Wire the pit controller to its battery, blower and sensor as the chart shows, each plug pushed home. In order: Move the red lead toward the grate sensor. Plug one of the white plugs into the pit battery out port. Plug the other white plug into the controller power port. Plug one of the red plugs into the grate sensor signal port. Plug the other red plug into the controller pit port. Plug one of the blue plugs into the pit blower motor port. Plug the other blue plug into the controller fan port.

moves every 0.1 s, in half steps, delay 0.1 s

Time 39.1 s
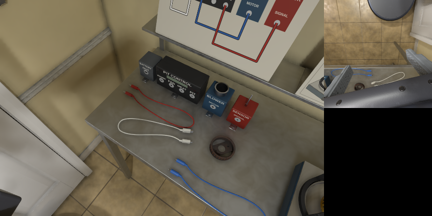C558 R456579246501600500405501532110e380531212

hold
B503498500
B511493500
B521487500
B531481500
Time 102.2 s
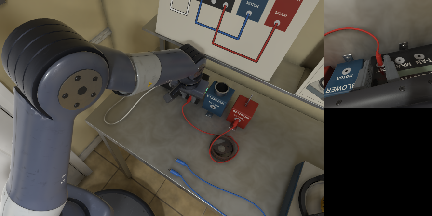C558 R524652354512597521414500551026e467549292

R482456409500424502500
R483484397500424502500
R483502391500422500500
R483512391500422500500
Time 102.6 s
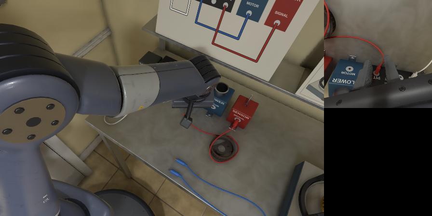C558 R519643333499597524400500493026e463542279

R485520393498422500500
R485526393498422500500
R486536403500424500500
R487546413500428500500
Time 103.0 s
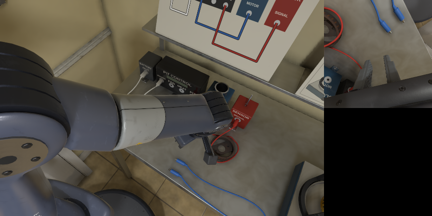C558 R516647313488597519416500446026e463540271

R492552441498444500500
R495548468498462498500
R497530488500482498500
R498510496500494500500
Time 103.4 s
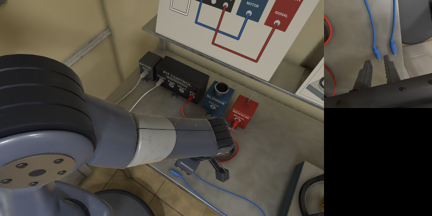C558 R514658299481597512447500415026e469542270

hold
hold
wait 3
R500500502
hold
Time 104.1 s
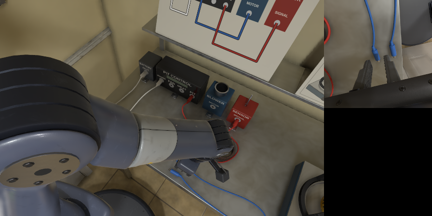C558 R514659299480597512448500414026e470543270

hold
hold
R498518502
R496534504
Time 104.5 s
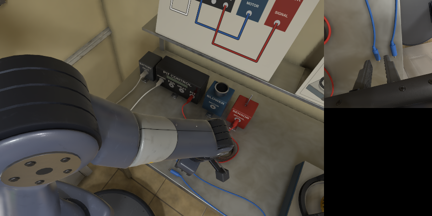C558 R514659299481597512448500414026e470543270

R496538504
R498530502
R500518500
hold
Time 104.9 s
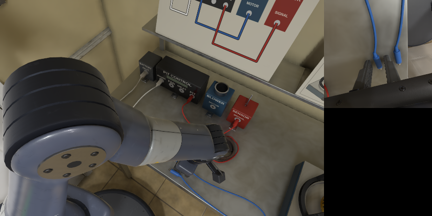C558 R513666300480597512448500414026e475546273

hold
R498498500500500498474
hold
hold
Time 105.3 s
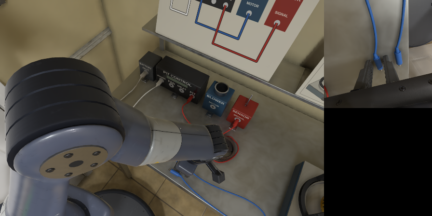C558 R514667300481597512448500414019e475546273

R500500498
hold
hold
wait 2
R505476508500514500500
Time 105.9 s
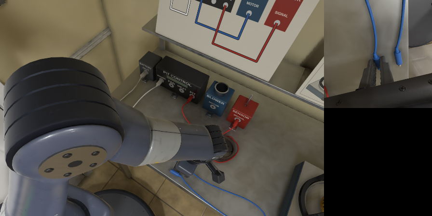C558 R514667300481597512448500414011e475546273

R512452519500530500500
R522446536500550500500
R529458549500566502500
R536470559500572502500
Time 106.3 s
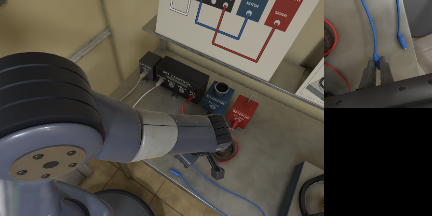C558 R516659304484598516431500428011e471543272

R539480562500574500500
R539488566500576500500
R541492566500576500500
R543498566500576498500
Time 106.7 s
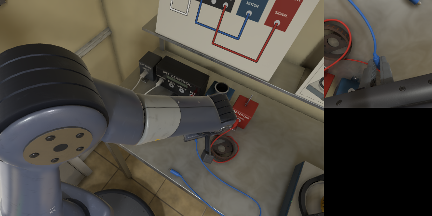C558 R526654319495597522402500481011e471544275

R543502566500576498500
R539508564500574500500
R536512559500570500500
R531514547500554500500
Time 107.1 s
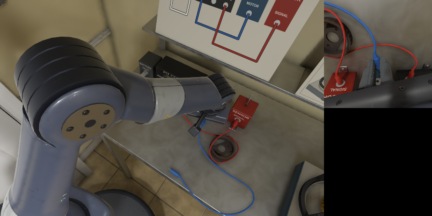C558 R535656333508598520407500536011e473548283

R524512536502536500500
R512508519502520500500
hold
R500498498
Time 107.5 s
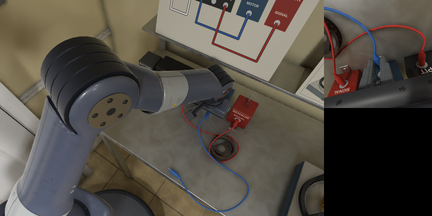C558 R539658340512598518418500557011e476553289

hold
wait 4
R498498496
hold
R500498498
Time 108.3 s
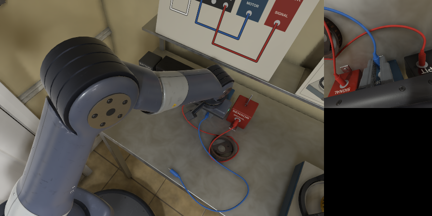C558 R539658340512597518418500557011e476553289

hold
R502500504500500498500
R507502513
R510504519502500498500
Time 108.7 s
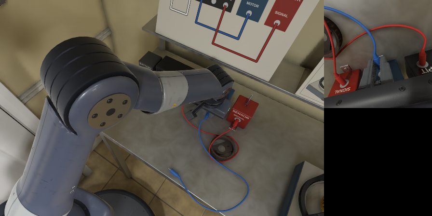C558 R540658340513597518418500557011e476553289

R510502515
R507498513
R507498513
R510500517
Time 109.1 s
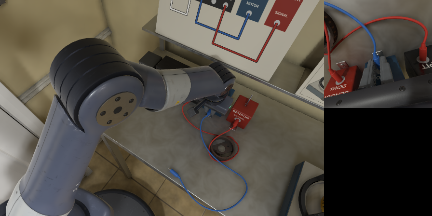C558 R542658343513597519418500557011e478555291

R512500519
R512500519
hold
hold
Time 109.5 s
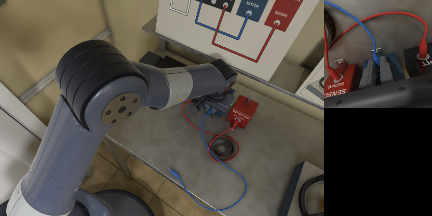C558 R543658345513598518418500557011e479556292

R502500504
R498500496
R495500494502500500500
hold
hold
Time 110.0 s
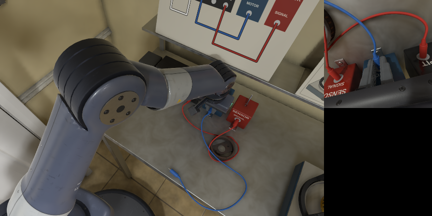C558 R543658345514597519418500557011e478556291

R496500496498498500515
hold
hold
hold
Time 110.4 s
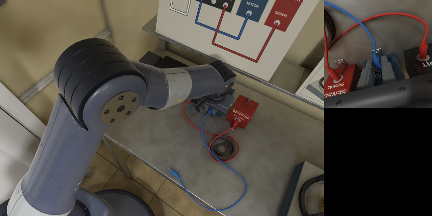C558 R543658344514597519418501557021e478556291

hold
hold
R495474490500496500500
R488448479500488500500
R476432462500470500500
